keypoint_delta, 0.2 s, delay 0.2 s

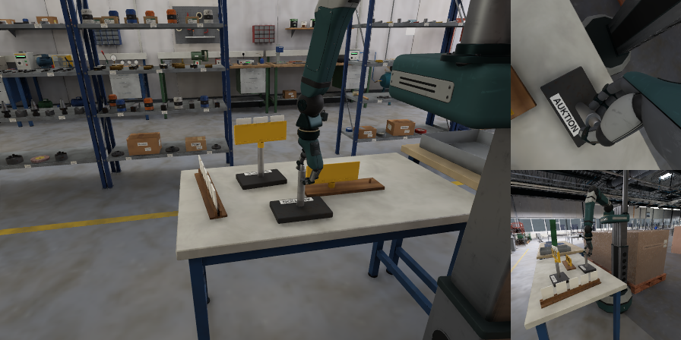R 150 403 920, -30 80 53, 39 61 -69, 32, tips 15 23 125, 21 70 125, 4 70 125. Base. Camera 552, 0 39 92, 100 1 0

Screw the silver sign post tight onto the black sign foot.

R476500491561503517534498515t500498500i500494501m500500500 B500500500
